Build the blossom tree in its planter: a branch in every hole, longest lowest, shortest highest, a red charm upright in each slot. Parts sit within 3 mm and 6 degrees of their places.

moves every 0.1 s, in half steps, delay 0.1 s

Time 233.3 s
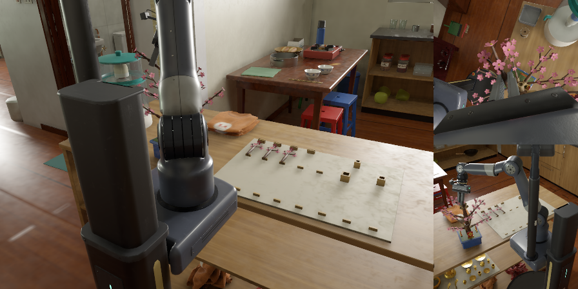C526 R440573563457590497494501600010e475505480

R485528529500502500500
R500518514
R510512502
R516510499
R516510499
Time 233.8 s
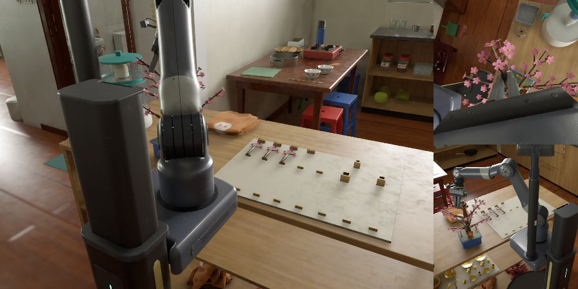C526 R439580569457590497495501600010e474509488

R516512499
R516512499
R516510499
R514510497
R511508498
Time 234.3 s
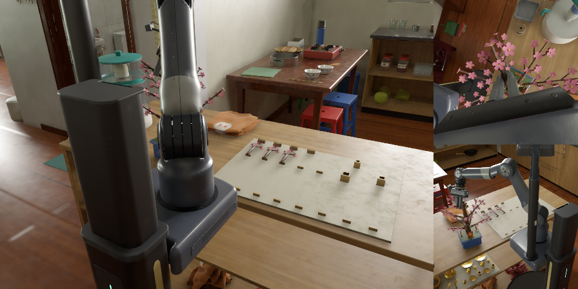C526 R443583569457590497495501600010e475510488

R508506498
hold
hold
hold
hold
R502498497500500500515
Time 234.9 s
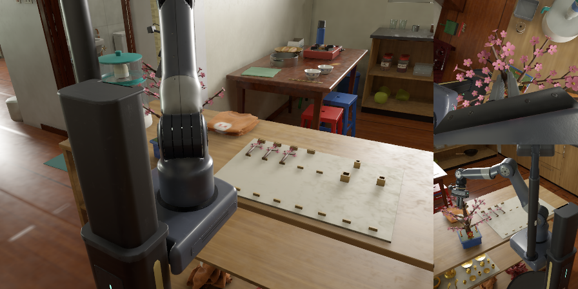C526 R444585569457590497495501600010e475510489

hold
hold
hold
hold
hold
